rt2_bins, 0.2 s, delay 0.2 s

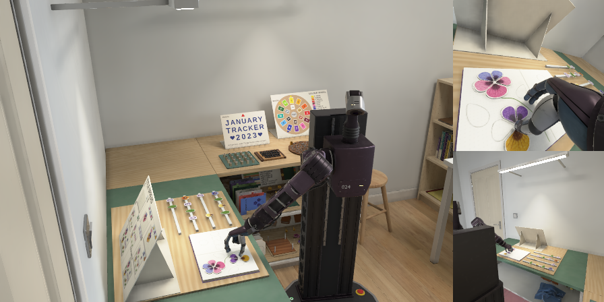R 286 -518 845, 19 -18 -97, -63 -78 2, 40, tips 12 13 105, 20 65 105, 6 66 105, -8 34 55, -18 33 50. Base. Camera 1602 -649 1819, -92 8 -39, 10 99 -3

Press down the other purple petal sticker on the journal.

0 135 133 127 137 121 128 129 128 128 128 128 128 128 128 128 128 128 128 128 128 128 128 128 128 128
